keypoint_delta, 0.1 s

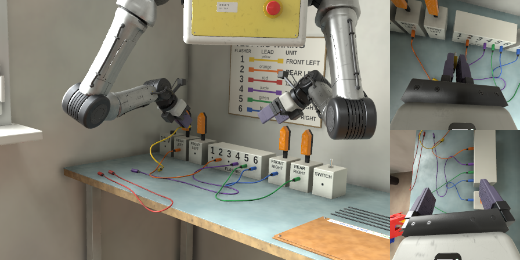R 246 229 1623, -67 61 42, 60 12 79, 94. L -26 276 1784, 54 67 52, 69 0 -72, 10. Base. Camera 456, 0 17 99, 100 -2 0

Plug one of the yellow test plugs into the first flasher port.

R500500500 L529547509502481518516481504
